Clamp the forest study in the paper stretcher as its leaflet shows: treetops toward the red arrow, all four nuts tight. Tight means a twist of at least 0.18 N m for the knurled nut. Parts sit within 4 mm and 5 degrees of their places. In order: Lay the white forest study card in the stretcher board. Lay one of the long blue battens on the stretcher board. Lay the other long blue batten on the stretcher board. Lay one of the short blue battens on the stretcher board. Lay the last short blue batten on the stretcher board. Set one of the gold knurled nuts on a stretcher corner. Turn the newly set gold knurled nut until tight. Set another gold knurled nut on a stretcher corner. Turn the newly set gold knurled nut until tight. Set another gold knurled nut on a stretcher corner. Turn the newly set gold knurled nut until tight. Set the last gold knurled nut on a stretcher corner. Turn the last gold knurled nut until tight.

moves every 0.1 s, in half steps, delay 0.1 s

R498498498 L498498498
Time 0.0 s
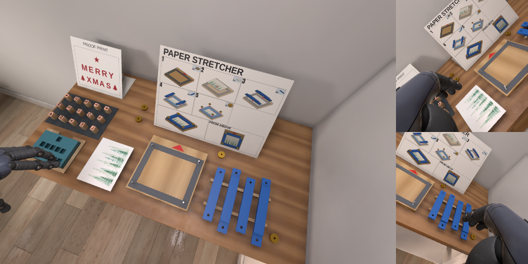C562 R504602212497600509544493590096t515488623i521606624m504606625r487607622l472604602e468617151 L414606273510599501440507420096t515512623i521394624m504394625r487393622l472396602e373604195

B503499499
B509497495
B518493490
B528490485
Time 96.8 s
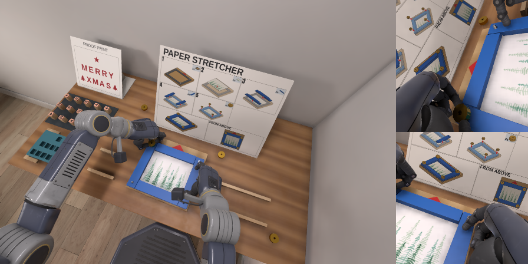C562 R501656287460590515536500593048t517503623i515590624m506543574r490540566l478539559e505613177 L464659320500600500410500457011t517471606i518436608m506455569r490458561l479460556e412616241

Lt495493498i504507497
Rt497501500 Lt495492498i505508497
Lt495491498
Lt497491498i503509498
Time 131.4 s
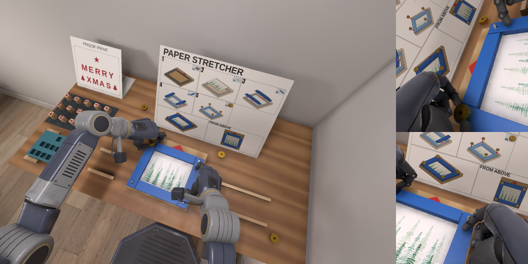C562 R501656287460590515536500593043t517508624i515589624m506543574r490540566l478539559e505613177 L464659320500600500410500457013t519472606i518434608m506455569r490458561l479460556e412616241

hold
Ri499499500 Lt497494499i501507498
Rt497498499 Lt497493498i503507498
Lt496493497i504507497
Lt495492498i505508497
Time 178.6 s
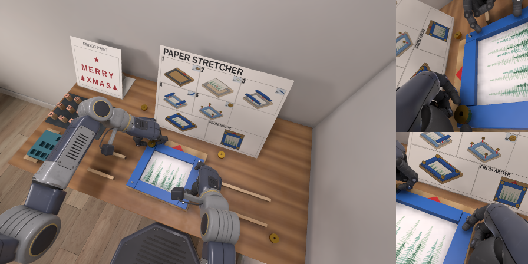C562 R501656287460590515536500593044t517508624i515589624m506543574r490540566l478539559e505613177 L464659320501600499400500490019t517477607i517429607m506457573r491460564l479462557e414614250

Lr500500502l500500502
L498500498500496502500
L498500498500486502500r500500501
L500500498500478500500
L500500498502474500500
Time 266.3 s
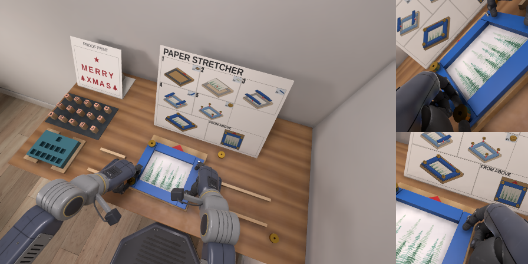C562 R501656287460590515536500593048t516504623i515590624m506543574r490540566l478539559e505613177 L451660287500600500444500417011t516471607i518435608m507455570r490459562l478460556e398607198

Rt498506500 Lt496492498i505508497
Ri499496501 Lt495491498i504509497
Rt499506501 Lt496490498i503509497
Li501509497
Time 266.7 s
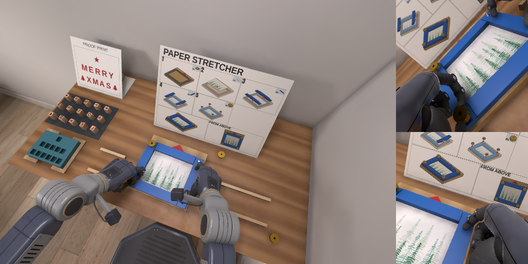C562 R501656287460590515536500593046t516505623i515590624m506543574r490540566l478539559e505613177 L451659287500600500444500417008t510469607i526437609m507455570r490459562l478460556e398607198

Rt499505500 Lt497498499i503502499
Rt499505500 Lt497501499i503499499
Rt498505500 Lt496503500i502497500
Ri499497500 Lt499503500i501496500
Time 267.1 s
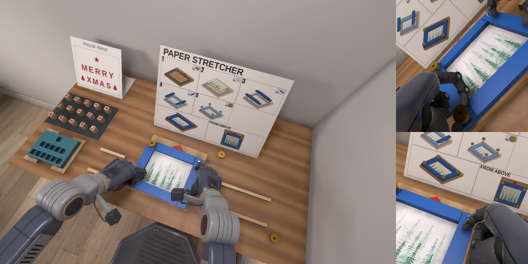C562 R501656287460590515536500593044t517507624i515589625m506543574r490540566l478539559e505613177 L451660287500600500444500417006t505468606i530438608m507455570r490459562l478460556e398607198

Rt499504500 Lt505504500i495495500
Rt499503500i500497499 Lt512504500i490495500
Lt514503500i487496500
Rt497503500 Lt510501500i491499500
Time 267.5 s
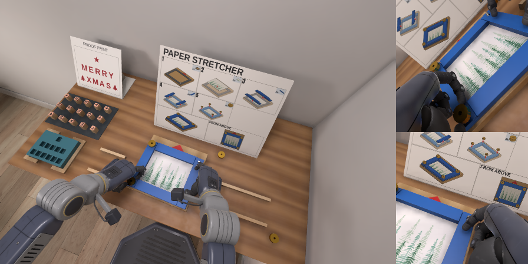C562 R501656287460590515536500593044t517507624i515589624m506543574r490540566l478539559e505613177 L451660287500600500444500417014t512473607i524432608m507455570r490459562l478460556e398607198

Lt505497499i496504499
Lt501494498i500508498
Rt498503500 Lt500492498i501509498
Ri499496501 Lt498493498
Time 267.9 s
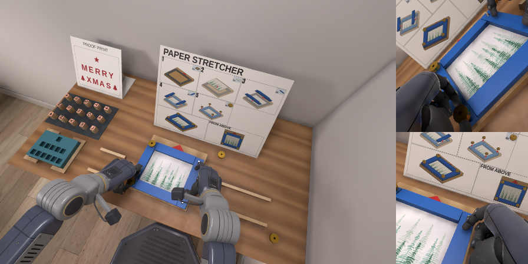C562 R501656287460590515536501593044t517507624i515589623m506543574r490540566l478539559e505613177 L451660287500600500444500417011t519472606i518435608m507455570r490459562l478460556e398607198

Rt498502500 Li502507498
Lt497493498i503507498
Lt496493498i504507498
Ri498497500 Lt495492498i504508498
Rt497502499 Lt495492497i504508497
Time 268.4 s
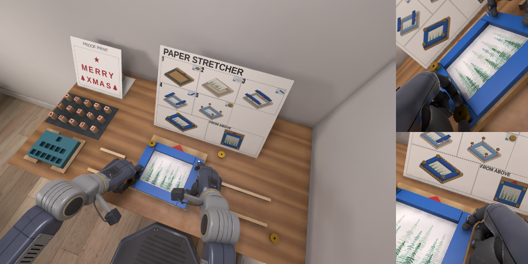C562 R501656287460590515536500593044t517507624i515589624m506543574r490540566l478539559e505613177 L451660287500600500444500417010t516471607i520436608m507455570r490459562l478460556e398607198

Lt496491497i503508497
Lt497490498i502508497
Li500508497
Rt497502500 Lt496499500i503501500
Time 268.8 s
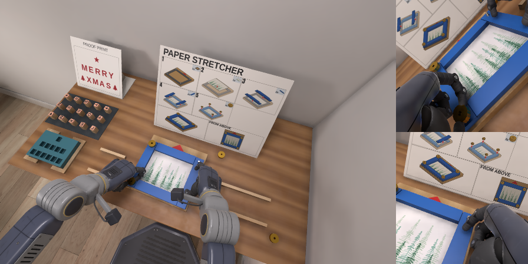C562 R501656287460590515536500593044t517507623i515589624m506543574r490540566l478539559e505613177 L451660287500600500444500417007t508469607i527439608m507455570r490459562l478460556e398607198

Lt496502499i503497500
Lt497503499
Rt497503501 Lt502504500i498495500
Ri499497501 Lt509505500i492494500
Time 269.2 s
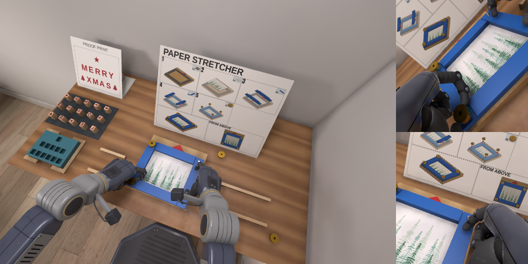C562 R501656287460590515536500593044t516507623i515589624m506543574r490540566l478539559e505613177 L451660287500600500444500417008t503469606i531437608m507455570r490459562l478460556e398607198

Lt514504500i487495500
Ri500497500 Lt512502500i489498500
Lt507499500i494502500
Rt497502500 Lt503495499i499507499
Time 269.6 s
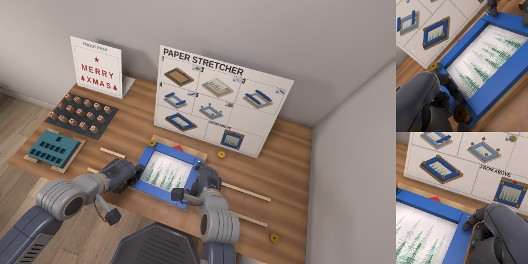C562 R501656287460590515536500593044t516507624i515589624m506543574r490540566l478539559e505613177 L451660287500600500444500417015t516474606i519431608m507455570r490459562l478460556e398607198

Lt501492498i501509498
Lt499493498i501508498
Rt497501500 Lt498493498
Ri499498501 Lt497493498i502507497
Lt497493498i504507497
